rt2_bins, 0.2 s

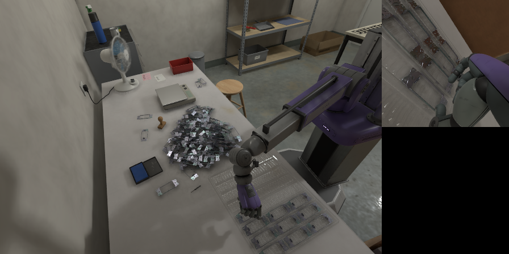R 660 339 35, 22 7 -97, -20 98 2, 21, tips 16 19 106, 16 76 105, 7 35 85, -8 30 75, -18 32 68. Base. Camera 891 629 819, -12 -73 -68, -97 24 -9

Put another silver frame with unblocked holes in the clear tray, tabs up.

0 128 128 138 128 128 128 194 128 128 128 128 128 128 128 128 128 128 128 130 128 128 128 128 128 128
